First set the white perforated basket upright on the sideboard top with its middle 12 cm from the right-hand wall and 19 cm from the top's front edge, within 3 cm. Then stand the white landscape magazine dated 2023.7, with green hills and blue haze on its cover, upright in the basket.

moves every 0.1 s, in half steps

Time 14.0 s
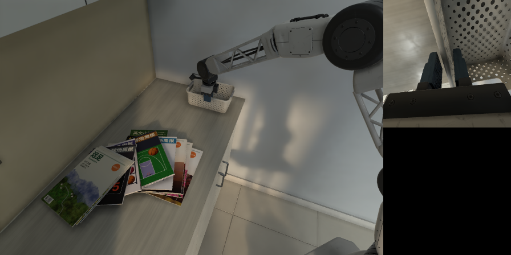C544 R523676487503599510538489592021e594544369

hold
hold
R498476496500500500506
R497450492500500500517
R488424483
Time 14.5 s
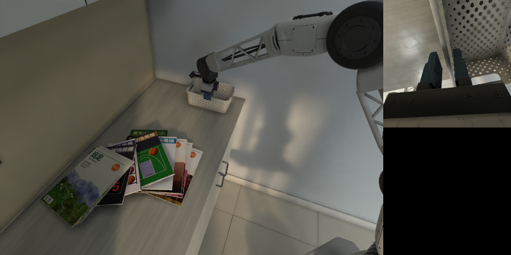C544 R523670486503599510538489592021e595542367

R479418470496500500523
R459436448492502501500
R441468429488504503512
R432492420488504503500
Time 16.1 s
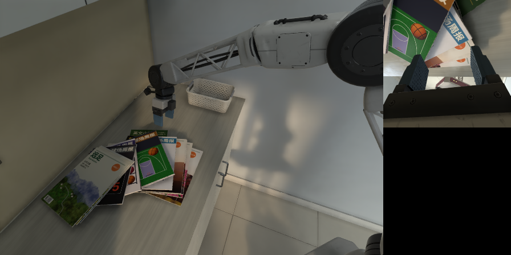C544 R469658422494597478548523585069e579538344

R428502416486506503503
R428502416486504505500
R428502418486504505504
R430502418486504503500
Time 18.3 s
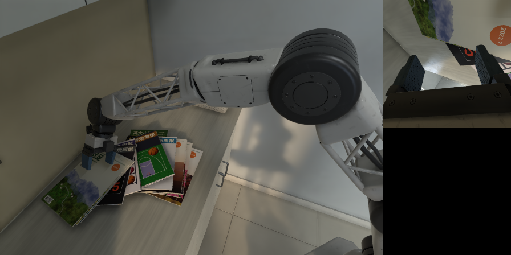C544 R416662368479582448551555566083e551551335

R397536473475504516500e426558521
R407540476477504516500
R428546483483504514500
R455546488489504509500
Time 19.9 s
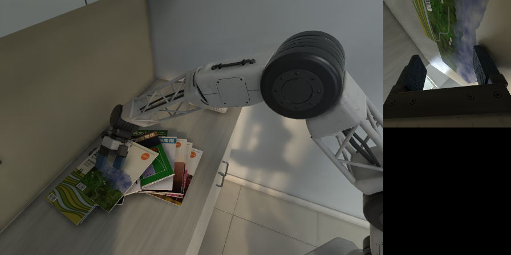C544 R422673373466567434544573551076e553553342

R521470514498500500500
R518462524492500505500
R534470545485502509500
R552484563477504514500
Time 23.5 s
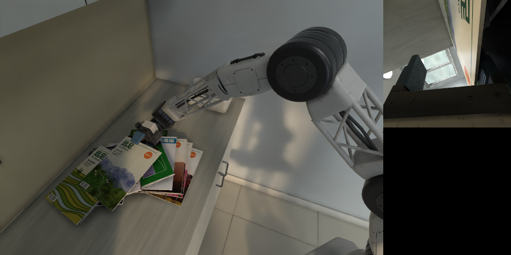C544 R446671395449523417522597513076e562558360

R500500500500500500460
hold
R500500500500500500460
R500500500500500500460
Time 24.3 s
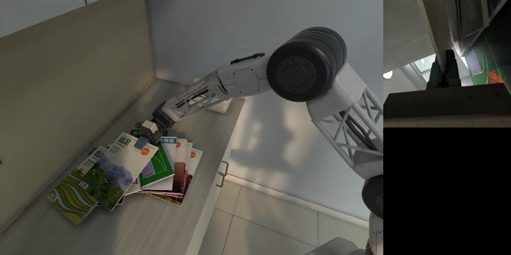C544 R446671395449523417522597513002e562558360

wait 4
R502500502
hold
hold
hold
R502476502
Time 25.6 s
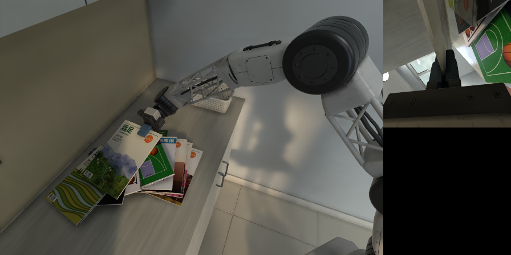C544 R451657403451531419525595520002e569551358

R547436572517496492500
R549442574519496492500
R551442576519496492500
R551442574519496492500
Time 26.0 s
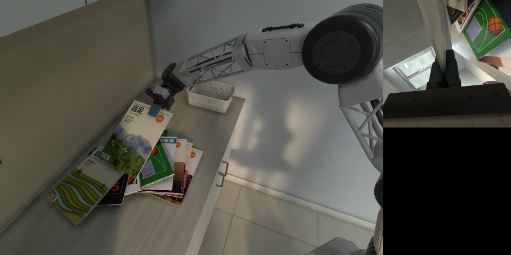C544 R462644419456545423531589535002e578546359

R551444576521496492500
R551442574521496492500
R551442576521496490500
R553444573523496490500
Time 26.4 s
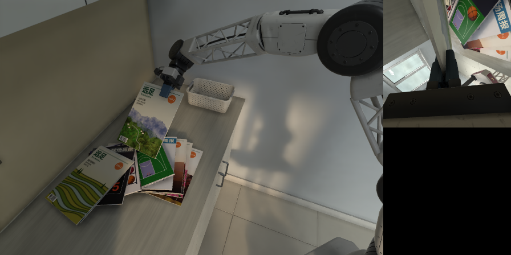C544 R473632435462561430536579550002e585542360

R555444575523496490500
R555446575523496490500
R557450577525496490500
R559450575527496489500
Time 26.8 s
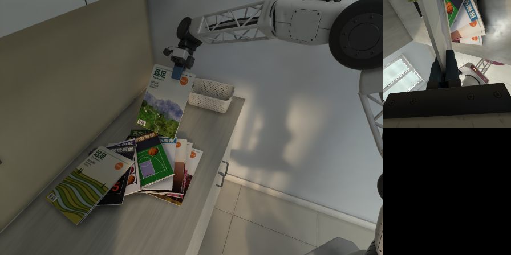C544 R486621451470576442540565564002e591539361

R561452577527494489500
R562456579527494489500
R564458580529494487500
R566460580531494487500
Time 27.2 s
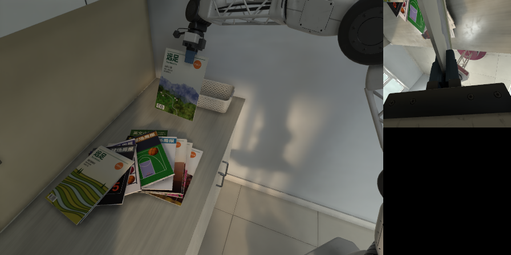C544 R498613466478587456542549576002e596537362

R568464580531494487500
R570472582531494487500
R570476582533494485500
R572484580533494485500
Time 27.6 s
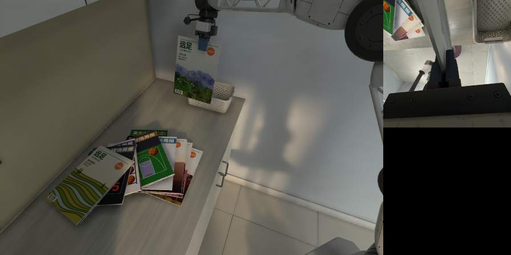C544 R515606486491598480542522588002e600536363

R573488578533494487500
R571490576533494487500
R569492574533494485500
R556496559527494487500
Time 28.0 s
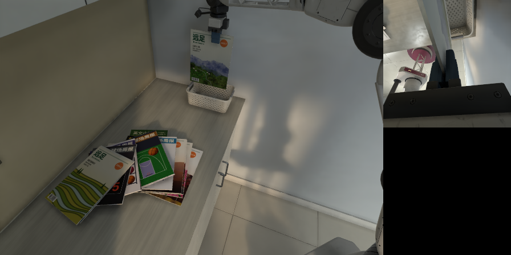C544 R530604502501600503540496592002e604535364

R538498541519496492500
R518500522
R505502508
hold
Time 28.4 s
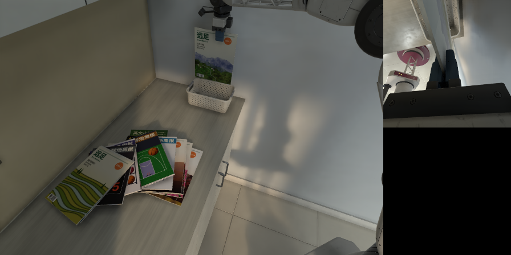C544 R533604506504599509538490592002e605535364

hold
R500500500
hold
R502510500
R502530500
R504554504
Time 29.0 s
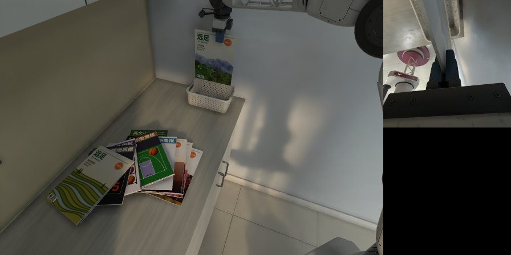C544 R534605506504599509538490592002e605535364

R505572506500500498500
R505582506
R505580508
R505570508
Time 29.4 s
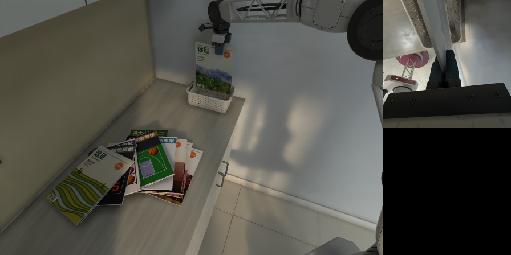C544 R535623507504599509538490592002e604538368

R502556504
R500542502
R500530500
R500518500
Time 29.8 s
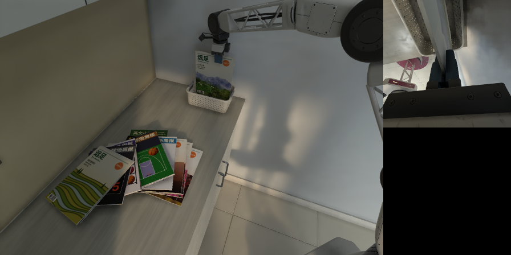C544 R535633508504599509538490592002e603540370

R500506500e498492502
hold
hold
hold
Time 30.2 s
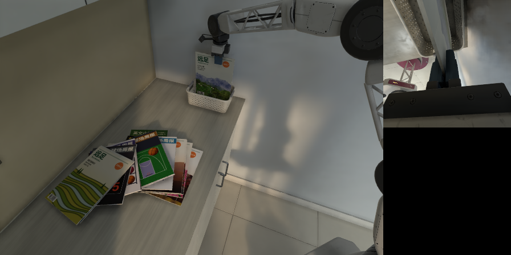C544 R535634508504599509538490592002e603540371

R500500500500500500511
hold
hold
hold
hold
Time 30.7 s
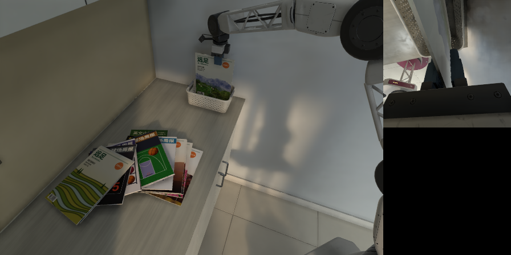C544 R535634508505599509538490592013e603540371

hold
R503500506506500499504
R506500518512500495500
R513498531519500492507
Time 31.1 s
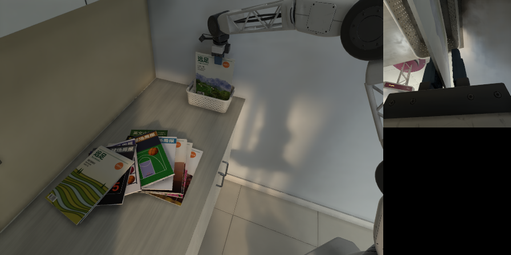C544 R536634510507599515538484591024e603539370

R518500545529500487500
R521496550533500487507
R519496548533500487500
R516484539525500490500
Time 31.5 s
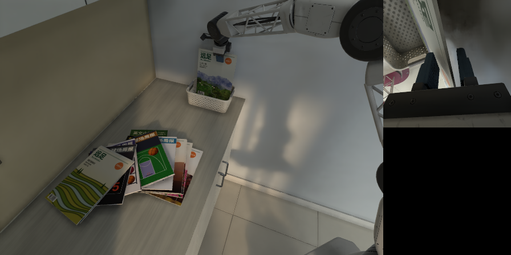C544 R540633520515592536535461585031e602540370

R510470521516500495500
R504456504508500497504
R499450490
R495450464500500500518
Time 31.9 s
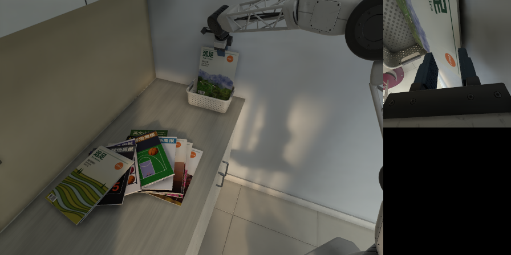C544 R541624520517590541535456583042e603538368

R492454430
R490458409500500500522
R489460403
R488464413500500500512
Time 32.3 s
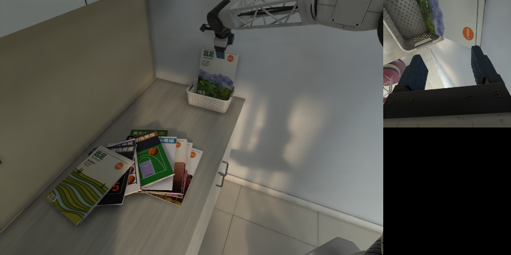C544 R538615501517590541535456583078e607530353

R492474434
R494488458
R498494482
hold
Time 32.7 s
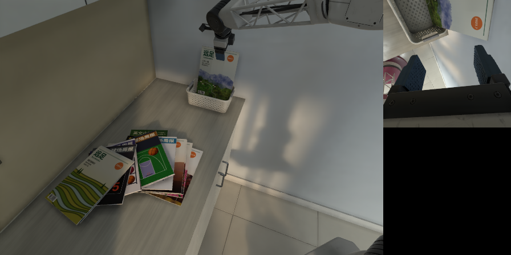C544 R537612494517590541535456583079e610526346

hold
hold
R500500500
hold
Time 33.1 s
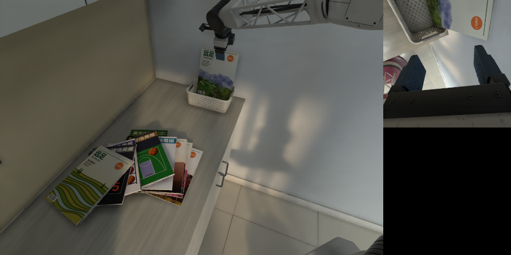C544 R537612494517590541535456583079e610526346

hold
hold
hold
hold
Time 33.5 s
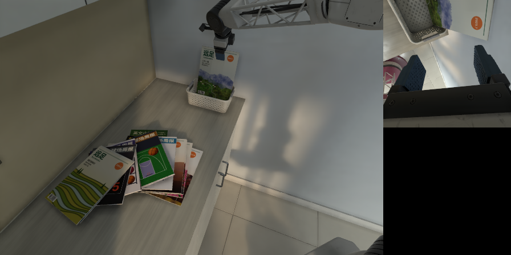C544 R537612494517590541535456583079e610527346

done
